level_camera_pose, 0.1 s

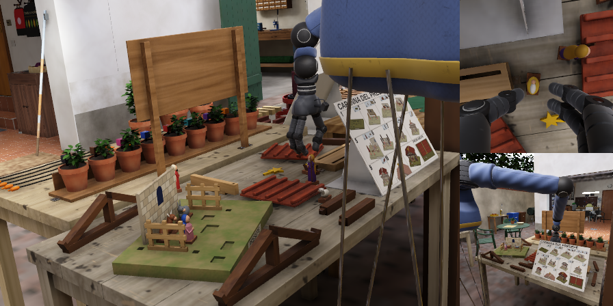R 219 459 1660, -2 100 -2, -80 -3 -59, 39, tips 0 -32 177, 15 30 178, -15 30 178. Base. Camera 554, -2 26 96, 100 9 0
R555615665498600498420497441039t500500500i500500500m500500500 B500500500

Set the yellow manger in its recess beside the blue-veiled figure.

R556617666498600499418498443040t500499500
